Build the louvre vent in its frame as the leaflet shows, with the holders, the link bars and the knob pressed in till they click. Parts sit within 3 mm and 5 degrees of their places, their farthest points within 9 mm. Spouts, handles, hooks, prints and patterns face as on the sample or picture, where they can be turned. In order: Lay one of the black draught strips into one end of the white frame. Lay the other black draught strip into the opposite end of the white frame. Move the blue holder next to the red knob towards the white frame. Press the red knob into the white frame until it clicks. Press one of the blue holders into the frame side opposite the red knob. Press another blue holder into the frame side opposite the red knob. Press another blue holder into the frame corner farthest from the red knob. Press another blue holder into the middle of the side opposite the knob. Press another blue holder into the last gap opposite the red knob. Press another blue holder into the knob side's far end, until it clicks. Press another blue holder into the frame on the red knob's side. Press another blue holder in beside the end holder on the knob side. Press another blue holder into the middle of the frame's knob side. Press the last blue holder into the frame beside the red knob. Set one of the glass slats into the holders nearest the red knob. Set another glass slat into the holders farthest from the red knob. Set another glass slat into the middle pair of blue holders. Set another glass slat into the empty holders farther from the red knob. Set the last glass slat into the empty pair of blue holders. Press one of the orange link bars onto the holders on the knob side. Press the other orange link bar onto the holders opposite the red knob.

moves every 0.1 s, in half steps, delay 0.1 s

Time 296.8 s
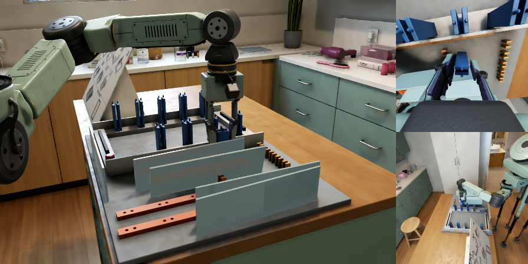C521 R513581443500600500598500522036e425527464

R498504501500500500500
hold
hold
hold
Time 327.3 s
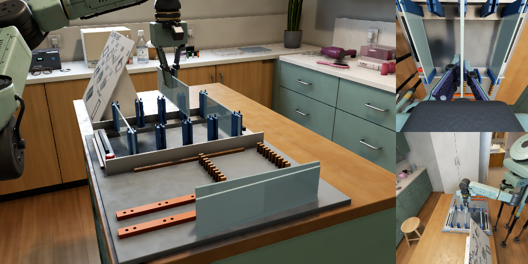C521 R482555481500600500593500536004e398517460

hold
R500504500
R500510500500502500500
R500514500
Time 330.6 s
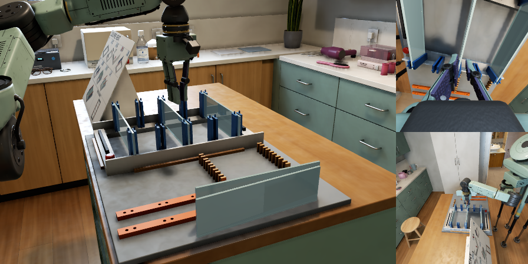C521 R490561462500600501577500564013e403517461

R547500389497446500500e558504506
R547500389498446501500e568504503
R547500389500444500500e574498497
R548500388499444498500e580502495
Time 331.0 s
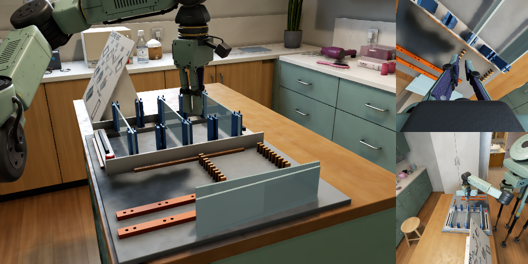C521 R501561437499600501545500589013e418517461

R547500389497444500500e584502490
R547502386497444500500e592500482
R547502386500444500500e596504477
R546504392500444500500e594502471
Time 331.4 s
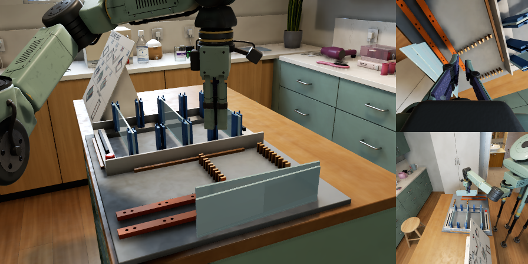C521 R510561415500600500510500600013e432517458

R546510395499446498500e594510466
R539520406499454498500e581512465
R532530427499464498500e569528476
R520540452499474498500e550532487
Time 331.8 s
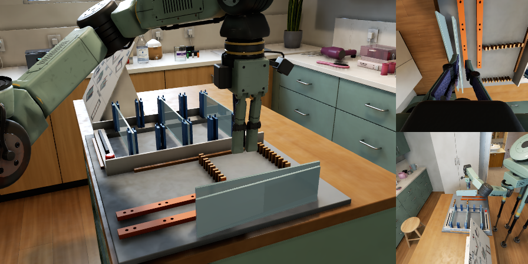C521 R520564390500600501468499595013e457520450

R512542475499486498500
R505536489
R499522498
R498508501498500501500
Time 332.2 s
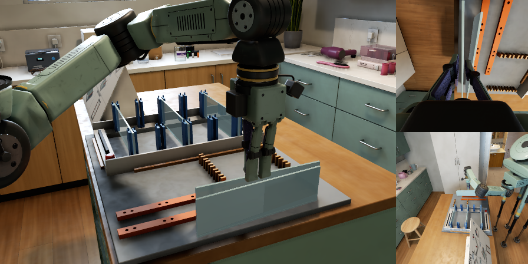C521 R522572385500600500460500592013e460524449

R501502502
R501500502500500500500
R500500500
R500508500
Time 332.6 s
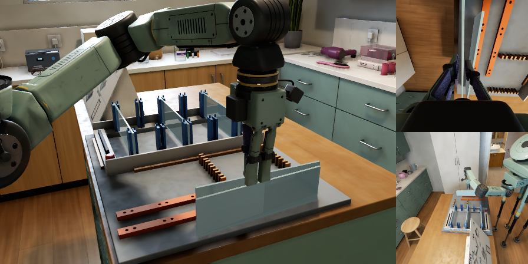C521 R522573386500600500460500591013e460524450

R500526500
R500534500
R500530500
R500520500499500498487
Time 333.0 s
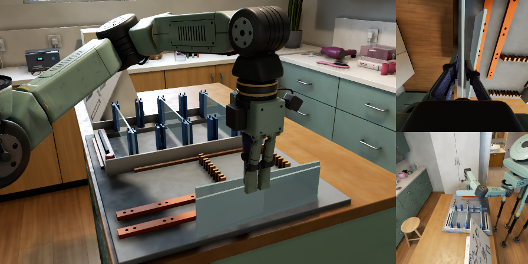C521 R522577385500600500460500591013e460526450

hold
hold
R500500500
hold
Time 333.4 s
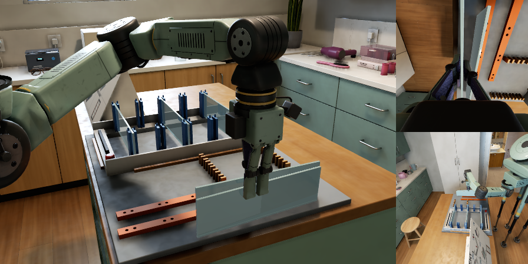C521 R522580385500600500460501591005e460527451

hold
hold
hold
R500490500
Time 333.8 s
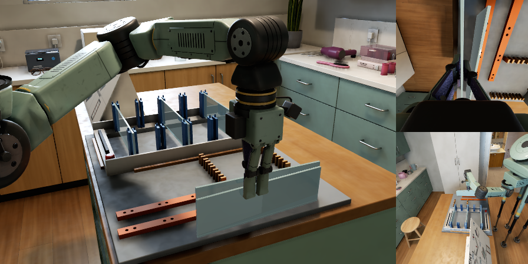C521 R522580385500600500460501591005e460527451

R500470500
R500440500
R500410500
R499394508502496499500
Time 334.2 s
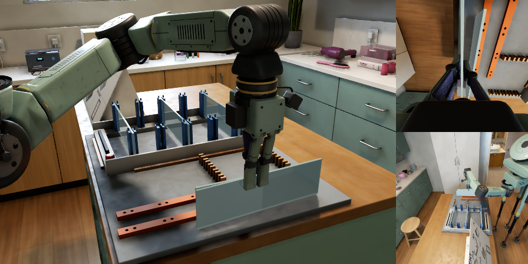C521 R522571386500600499460501591005e459522449

R495388521503490500500
R489396544500480500500e469460495
R483420570500468500500e454474511
R477444597500458500500
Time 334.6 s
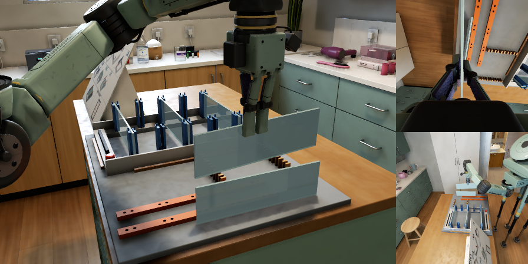C521 R521548393500600500449501586005e452513448

R474466613500450500500
R473484622501446502500
R473496622501446502500
R472500624502444499500
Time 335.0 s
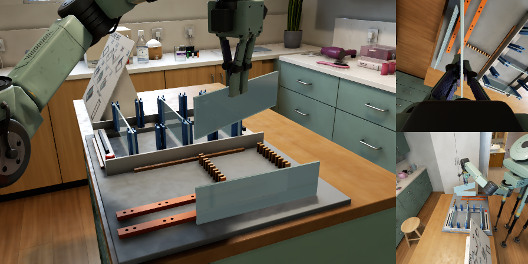C521 R516542414500600499424500565005e440511453

R470500624502444499500
R470498624501444502500
R473498624501444502500e456504511
R473500622503446500500
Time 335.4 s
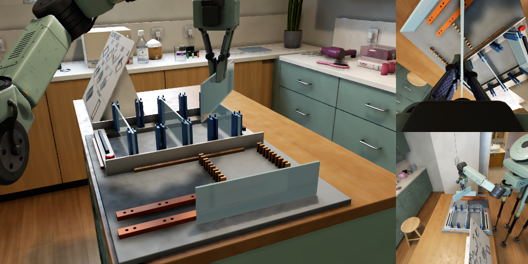C521 R508542445500600499403500522005e424512457

R471502626503444500500
R473506614502448499500
R475514608502452499500
R481522584500464500500
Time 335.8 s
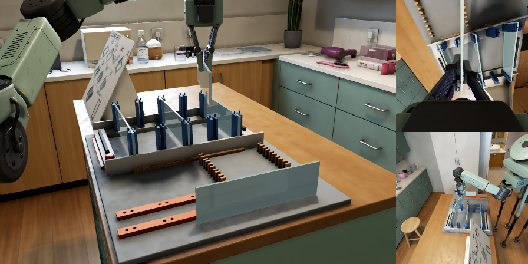C521 R502543471500600499402500481005e418513459

R486532561501474502500
R494536533503484500500
R498534514
R498522501
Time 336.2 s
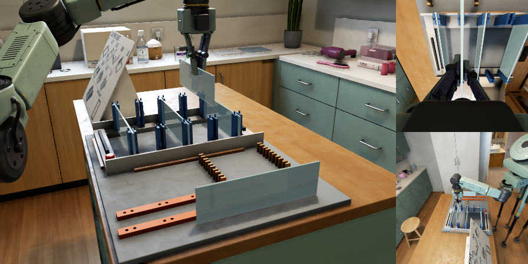C521 R500550483500600500407500464005e416516460

R500508497
hold
hold
R502504499
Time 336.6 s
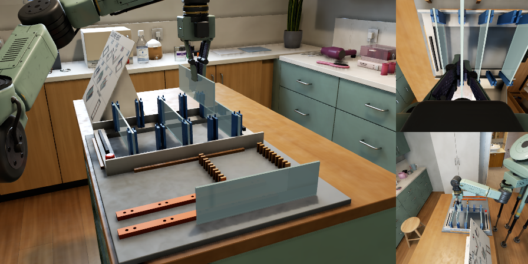C521 R500552483500600500407500464005e416516461

R502510496
R502514496
R500516500
R500520500
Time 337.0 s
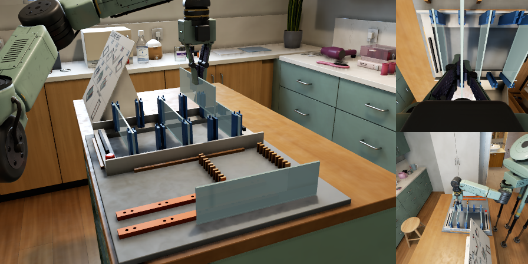C521 R500555482500600500407500464005e415518461

R500524500
R500530500
R500538500
R500544500
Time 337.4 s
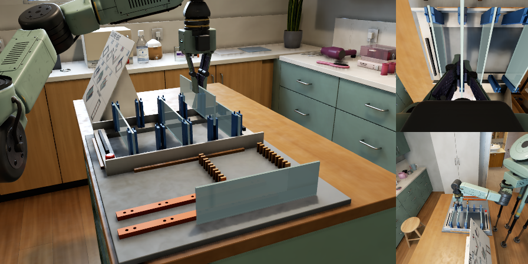C521 R500562482500600500407500464005e414520463

R500548500
R500542500
R500536500
R500526500
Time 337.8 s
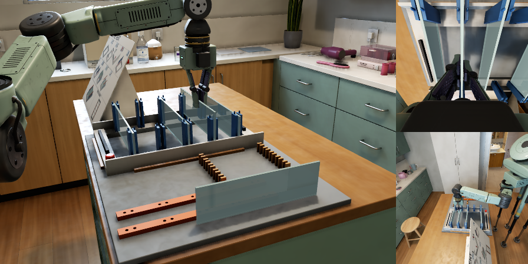C521 R500572482500600500407500464005e413525464

R499518498
R500514500
R500510500e498512504
R500504500
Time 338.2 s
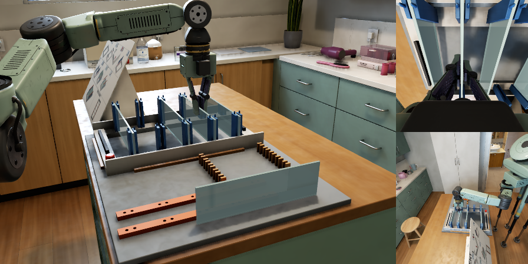C521 R500576482500600500407500464005e412527465

hold
hold
R500504500500500500510
R500504500500500500508
hold
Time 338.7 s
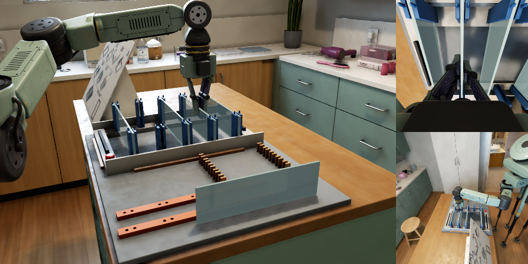C521 R500576482500600500407500464008e412527465

hold
R500488500
R500468500
R503450490500506500504
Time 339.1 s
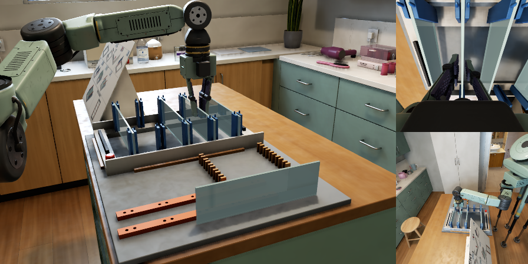C521 R500575482500600500407500464014e412527465

R506444474500514500500
R516448447500528500500
R527460413500544500500
R535474390500556500497
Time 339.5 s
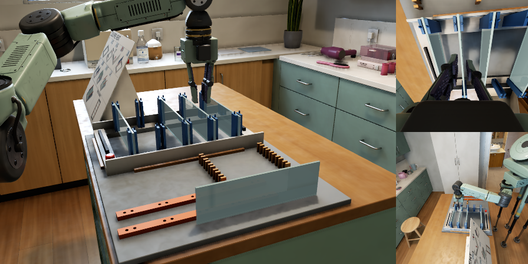C521 R503563474500600500402500480018e416521463

R537488381500562500500
R540496376498564501500
R539500375498564501500
R539500375500564500500e566510493
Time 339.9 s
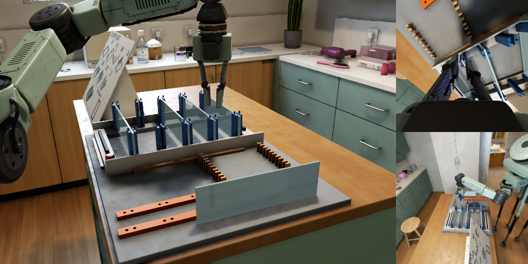C521 R511560447500600500404500527015e426520461

R539500378500564500500e572510488
R540502379498564501500
R539502378497564500500
R536508384497560500500
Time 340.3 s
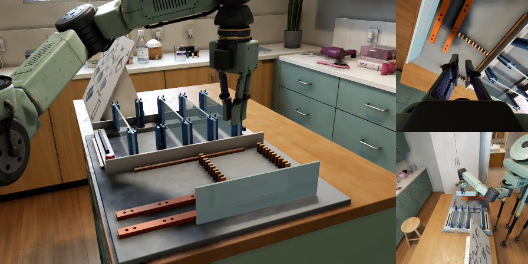C521 R519561423500600501424499565015e439521459

R534516388500558500500
R531530408500548500500
R520542435499534498500
R510544466497518500500
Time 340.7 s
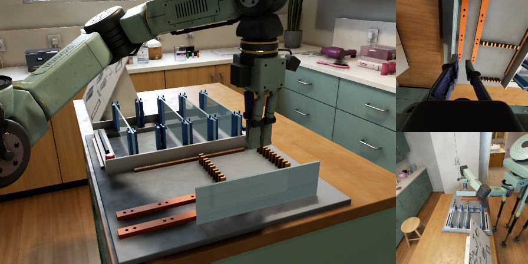C521 R527566398500600501461499592015e457524451

R505536489
R500524497
R500512500
hold
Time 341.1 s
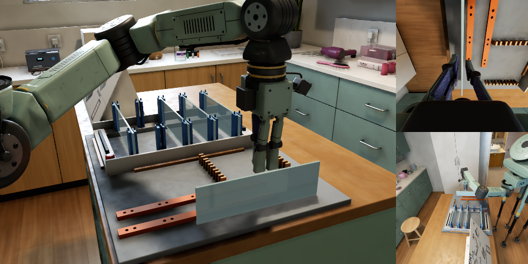C521 R527572395499600500465500594015e459526451

hold
hold
R498512501
R498528501500502500500
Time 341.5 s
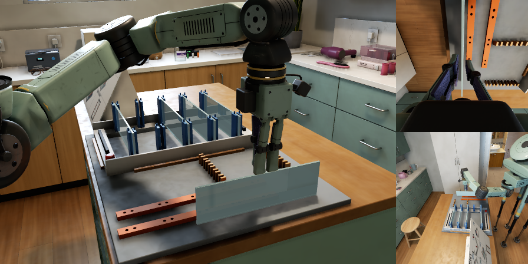C521 R527573395500600500465500594015e459527452

R501538502
R500540500
R500530500
R500520500500500497485e501516504
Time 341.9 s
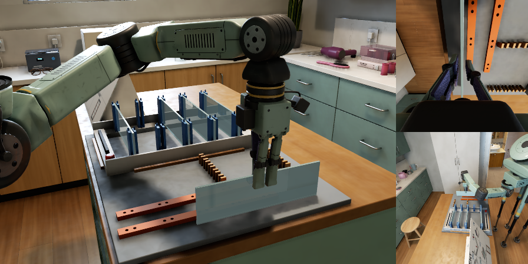C521 R527581395500600500466500594015e459530453

R498510501
R500504500500500500500
hold
R500500500
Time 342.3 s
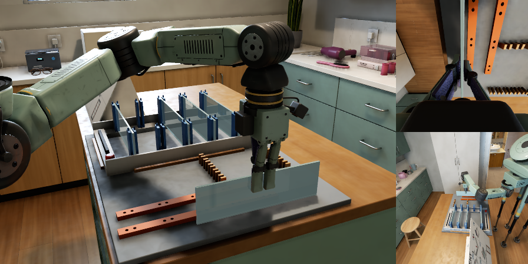C521 R527583395500600500466500594005e459532453

hold
hold
hold
R500496500
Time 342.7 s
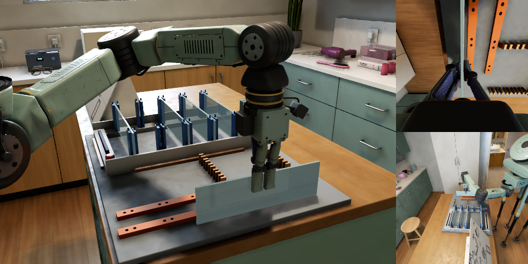C521 R527583395500600500466500594005e459532453

R500480500
R498458501
R496428505500502500500
R492404510500506500500
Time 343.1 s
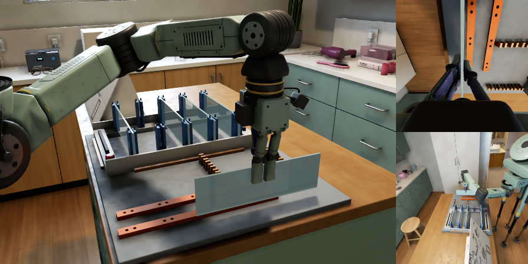C521 R527574396500600500467500594004e458528452

R483390521500512500500
R473392534500518500500
R459406553500530500500
R446424572500540500500
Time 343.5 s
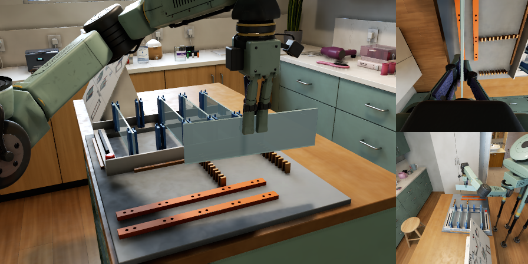C521 R521551403501600500481500598004e451520453

R434454588500546500500e425500536
R427478595501552502500e409504537
R424492597501554502500e395500532
R425498599501556502500e390496524
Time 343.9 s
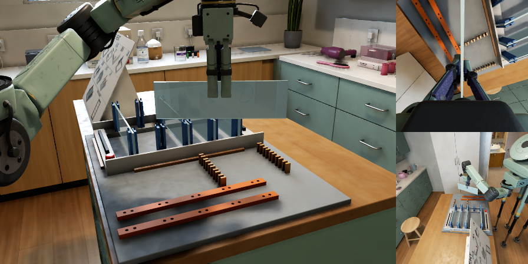C521 R508545420501600500514500599004e438520459

R425500602501556502500e387492513
R425502599501554502500e399504510
R425500599501554502500e403506505
R425500599500554500500e406500495
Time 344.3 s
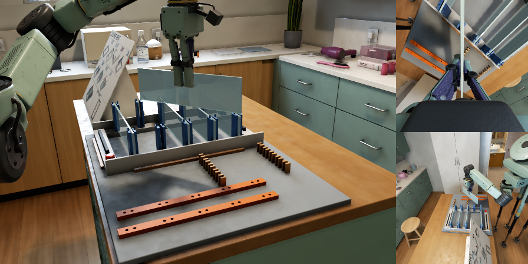C521 R489545445500600500558500582004e409521463

R424502600500556500500e406494485
R426504596501556502500e416492481
R433510589503550500500e431500485
R442518577503542500500e445506487
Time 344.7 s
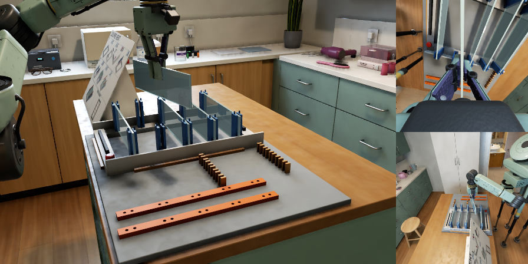C521 R473546466500600500585500552004e390520460

R457530560501534502500e455506488
R472534537500522500500e469512495
R487532516
R496528505
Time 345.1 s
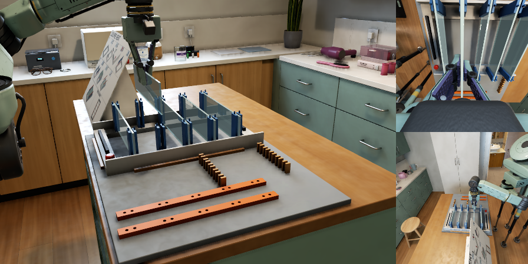C521 R466552475500600500593500536004e384522458

R500516500
R500504500500502500500
hold
R502498499
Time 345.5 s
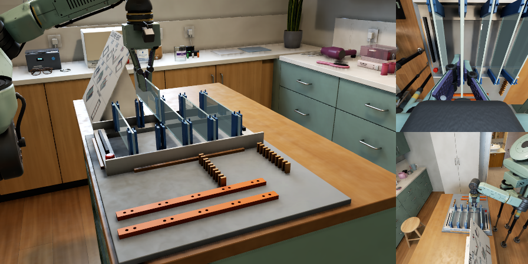C521 R466555475500600500594500535004e382525459

hold
hold
R500504500
R501510502500498500500
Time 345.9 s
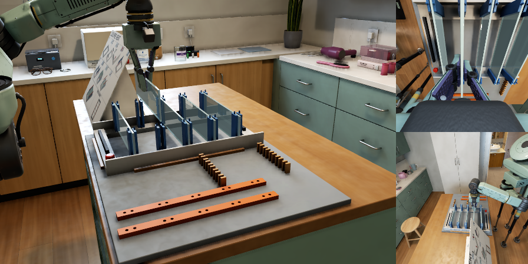C521 R466556475500600500594500535004e383525459

R501514502
R500516500
R499518498
R499522498
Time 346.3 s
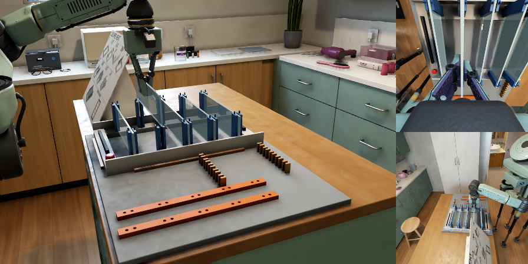C521 R466560475500600500593500536004e382526459

R500532500
R500538500
R500542500
R500546500e490504497
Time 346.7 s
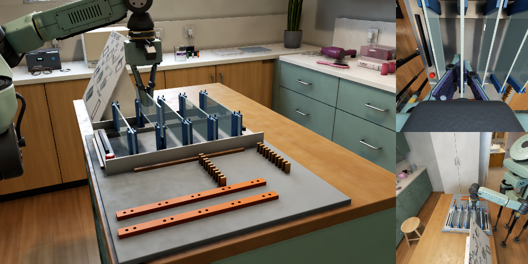C521 R466567475500600500593500536004e381529460

R500544500e489488491
R500536500e491492494
R500526500
R500520500500500500500
